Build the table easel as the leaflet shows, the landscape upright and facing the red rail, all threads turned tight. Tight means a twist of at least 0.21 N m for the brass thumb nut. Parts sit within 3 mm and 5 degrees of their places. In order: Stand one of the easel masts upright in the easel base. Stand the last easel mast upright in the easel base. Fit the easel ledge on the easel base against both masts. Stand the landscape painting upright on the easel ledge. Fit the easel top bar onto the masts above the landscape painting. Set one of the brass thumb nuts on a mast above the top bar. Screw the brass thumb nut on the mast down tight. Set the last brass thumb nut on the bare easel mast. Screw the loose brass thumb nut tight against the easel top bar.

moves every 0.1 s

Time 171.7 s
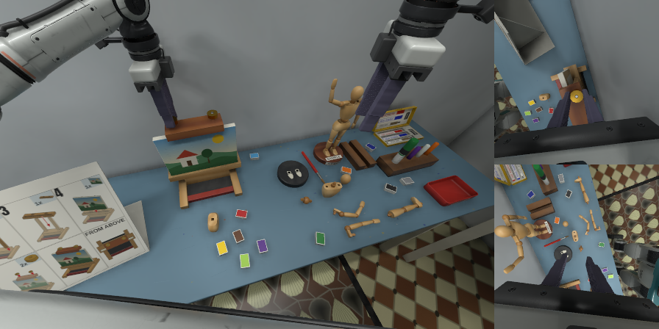C551 R567569338500600500478500403048e609520278 L448586360500600500491500600030e404535301

hold
L500500500500504500500
L500500500500523500500
Re500500499 L500500500500543500500e499496499
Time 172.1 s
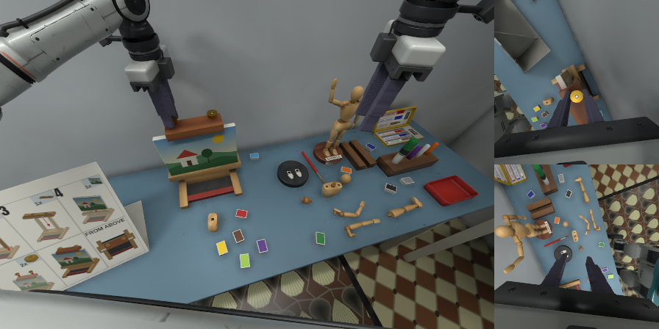C551 R567569338500600500478500403048e609520278 L448586360500600500515500599030e404535301

L500500500500551500500
L500500500500552500500
L500500500500553500500
L500500500500553500500
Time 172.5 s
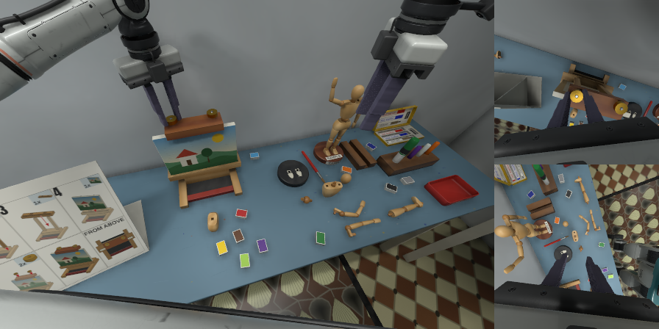C551 R567568338500600500478500403048e608519278 L448586360500600500582500557030e403533301

L500500500500553500500e499497499
L500500500500553500500
L500500500500553500500
L500500499500553500500
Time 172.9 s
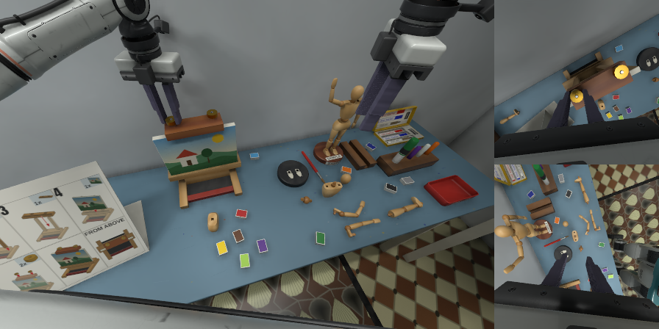C551 R567569338500600500478500403048e608520278 L448586360500600500598500480030e403533301

Re500501500 L500500499500553500500e499498500
L500500500500553500500
L500500500499553500500
L500500500499553500500
